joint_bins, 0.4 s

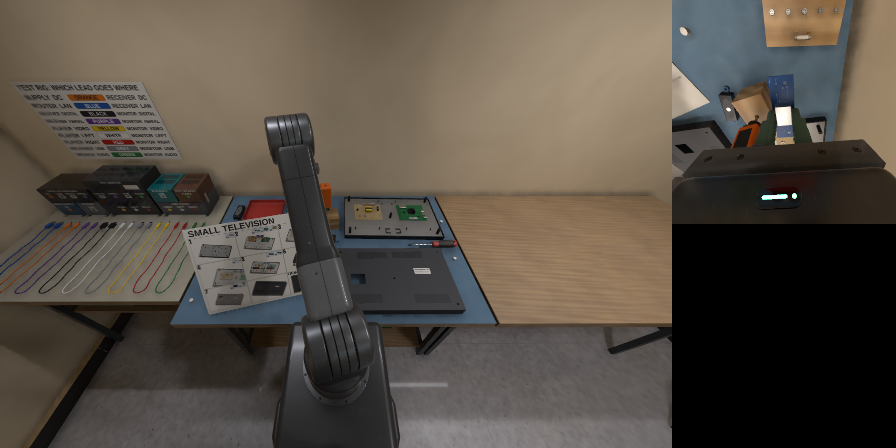R joints -17 63 46 -9 75 -66, 735 101 160, -2 -17 -98, 100 -8 0, 21. Torso joints 513. Base. Head 0 45. Camera -86 1 757, 71 0 -71, 0 -100 0

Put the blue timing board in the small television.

151 143 96 128 140 100 1 128 128 128 128 128 128
